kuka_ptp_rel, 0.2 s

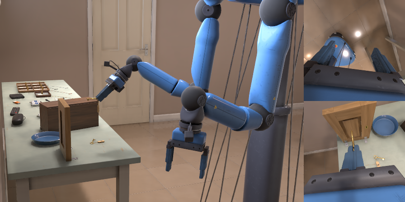R joints 31 -2 120 21 -77 154, 520 -382 252, 73 -2 -68, -3 -100 0, 3. L joints 12 1 114 1 -110 -143, 438 288 161, 8 0 -100, 74 -67 6, 94. Torso joints 804. Base. Camera 956 1211 615, -39 -89 -22, -92 39 2

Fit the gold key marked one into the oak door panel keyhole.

R: PTP_REL {A1 -0.01, A2 -0.03, A3 0.06, A4 -0.01, A5 -0.01, A6 0.01}
R: GRIP(0.2)
SET_base({forward -0.9, left 6.2, turn_left -0.01})
